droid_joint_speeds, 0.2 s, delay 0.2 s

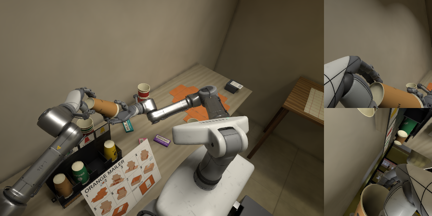R joints 51 65 -76 112 36 33 -146, 608 -88 470, 18 68 71, 9 71 -70, 74, tips 11 7 134, 25 97 135, 7 97 135, -11 95 131. L joints 60 52 -41 127 56 -49 61, 606 5 562, 10 -62 -77, -76 46 -47, 50, tips 13 -17 134, 26 -81 135, 7 -85 135, -10 -44 68. Torso joints 883. Base. Camera 22 317 1164, 42 -60 -69, -74 -66 12

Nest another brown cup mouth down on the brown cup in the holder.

[0.00, 0.00, 0.01, 0.01, 0.00, -0.01, 0.00, 0.30, 0.004, -0.016, 0.000, 0.000, 0.000, 0.000, 0.000, 0.000, 0.000, 0.000, 0.000, 0.000, 0.00, 0.01, 0.00, 0.01, 0.00, 0.00, -0.01, 0.67, 0.000, 0.000, 0.000, 0.000, 0.000, 0.000, 0.000, 0.005, -0.002, 0.000, -0.005, -0.012, 0.000, 0.000, 0.000, 0.00]
